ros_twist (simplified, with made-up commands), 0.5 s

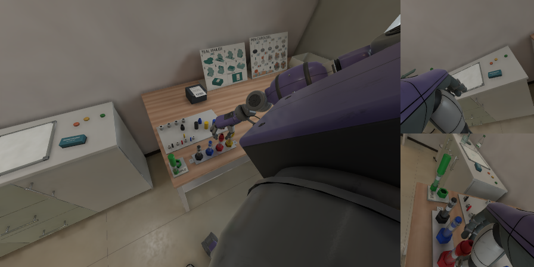R 305 -394 98, 0 0 -100, 81 58 0, 31, tips 15 24 125, 24 69 125, 6 70 126, -10 40 66. L 446 264 446, 0 0 -100, -100 0 0, 96, tips 15 12 123, 21 -106 124, 4 -106 125, -13 -107 122. Base. Head -45 50. Camera 104 -55 576, 45 -45 -77, -71 -71 0

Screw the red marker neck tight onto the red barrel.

right_twist: {linear: {x: 0.001, y: 0.000, z: -0.002}, angular: {x: 0.01, y: -0.01, z: 0.75}}
right_gripper: {position: 0.031}
right_thumb: {thumb_x: 0.000, thumb_y: 0.000, thumb_z: 0.000}
right_index: {index_x: 0.000, index_y: 0.000, index_z: 0.000}
right_middle: {middle_x: 0.000, middle_y: 0.000, middle_z: 0.000}
right_ring: {ring_x: 0.000, ring_y: 0.000, ring_z: 0.000}
left_twist: {linear: {x: 0.000, y: 0.000, z: 0.000}, angular: {x: 0.00, y: 0.00, z: 0.00}}
left_gripper: {position: 0.096}
left_thumb: {thumb_x: 0.000, thumb_y: 0.000, thumb_z: 0.000}
left_index: {index_x: 0.000, index_y: 0.000, index_z: 0.000}
left_middle: {middle_x: 0.000, middle_y: 0.000, middle_z: 0.000}
left_ring: {ring_x: 0.000, ring_y: 0.000, ring_z: 0.000}
cmd_vel: {linear: {x: 0.000, y: 0.000}, angular: {z: 0.000}}
head: {pan: 0.00, tilt: 0.00}
